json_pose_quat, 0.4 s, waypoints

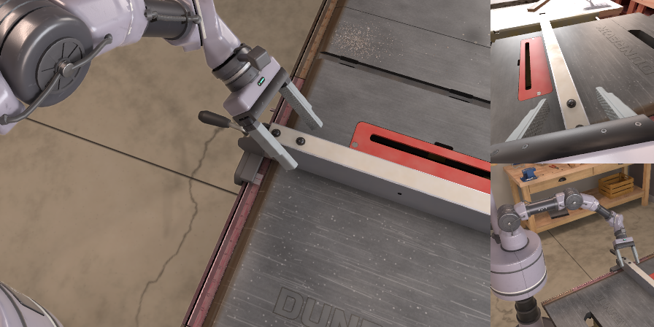R 561 -329 936, -19 -77 -62, -98 15 12, 87. Camera 137 -400 1684, 42 17 -89, 37 -93 -1
{"arm": {"position": [0.561, -0.329, 0.936], "rotation": [0.365, 0.606, -0.664, 0.243], "gripper": 0.087}}

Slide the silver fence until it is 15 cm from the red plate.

{"arm": {"position": [0.559, -0.336, 0.917], "gripper": 0.030}}
